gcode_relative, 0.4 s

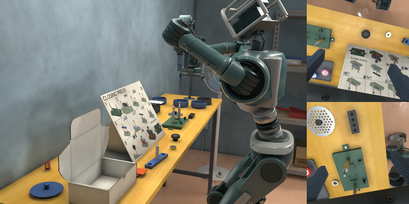R 386 -369 194, -1 -1 -100, -100 -3 1, 110. L 352 -23 354, 0 0 -100, 0 100 0, 110. Base. Camera -40 1514 544, 32 -92 -22, -94 -34 3

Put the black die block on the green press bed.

T1 G91 G1 X0.5 Y-14.1 Z-32.3 A0.0 B-0.1 C-0.2 S70.0
T2 G91 G1 X18.1 Y25.3 Z4.2 A-0.2 B1.9 C13.7 S110.0
M100 (base) 0.3 0.0 0.0
